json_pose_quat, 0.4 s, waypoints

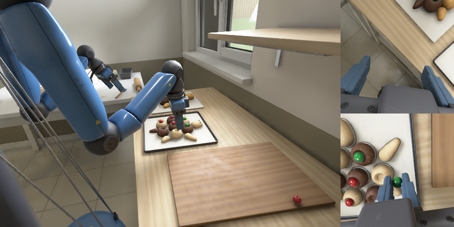R 477 -190 89, 11 -1 -99, -55 -84 -5, 19. L 438 252 173, 52 5 -85, 10 -100 0, 94. Base. Camera 12 -675 459, 59 68 -43, 74 -67 -6
{"right": {"position": [0.477, -0.190, 0.089], "rotation": [0.012, -0.957, 0.287, -0.053], "gripper": 0.019}, "left": {"position": [0.438, 0.252, 0.173], "rotation": [0.013, -0.961, -0.047, -0.271], "gripper": 0.094}, "base": [0.000, 0.000, 0.000]}

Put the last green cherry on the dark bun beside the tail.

{"right": {"position": [0.467, -0.104, 0.077], "rotation": [0.017, -0.957, 0.288, -0.029], "gripper": 0.017}}
